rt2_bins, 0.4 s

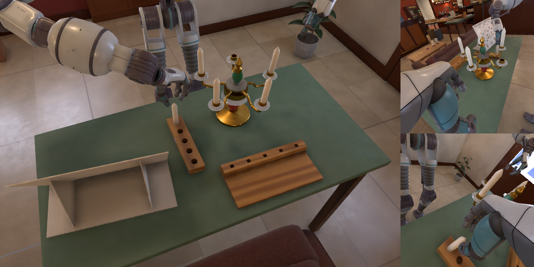R 502 -137 162, 0 0 -100, -42 91 0, 35, tips 22 30 153, 34 85 154, 9 86 154. L 388 447 262, -22 -26 -94, -78 63 0, 40, tips 22 -16 146, 22 -99 147, 8 -54 93. Base. Camera 1267 -291 941, -58 20 -79, 32 95 0

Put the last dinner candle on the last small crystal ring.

0 129 128 101 127 127 128 180 128 128 128 128 128 128 128 128 128 128 128 128 128 128 128 169 128 128 128 128 128 128 128 128 128 128 128 128
